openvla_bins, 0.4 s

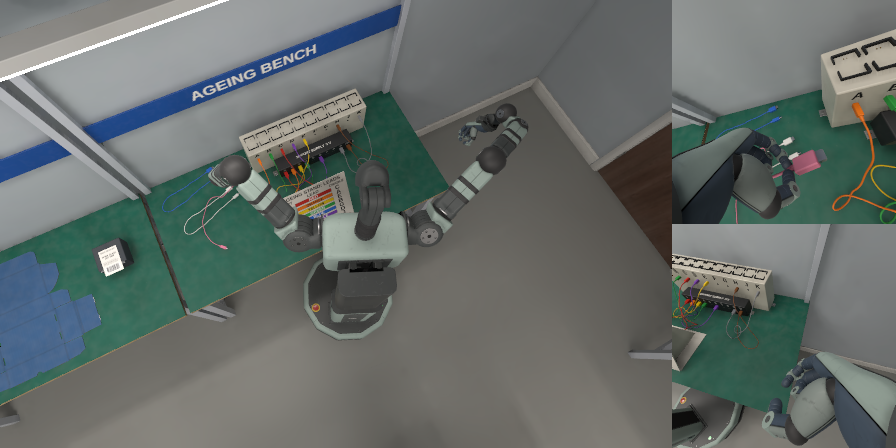R 494 -317 1547, -42 77 49, -23 -61 76, 10, tips 15 24 91, 14 56 92, 5 36 62, -8 34 55. L -409 -168 1634, 46 28 84, 76 35 -54, 0, tips 14 -31 90, 17 -43 92, 5 -38 53, -8 -36 47. Base. Camera 2523, 2 -30 -95

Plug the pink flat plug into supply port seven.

128 128 128 128 128 128 30 128 128 128 128 128 128 128 128 128 128 128 128 128 127 128 128 128 128 1 128 128 128 128 128 128 128 128 129 128 128 128 128 128 128
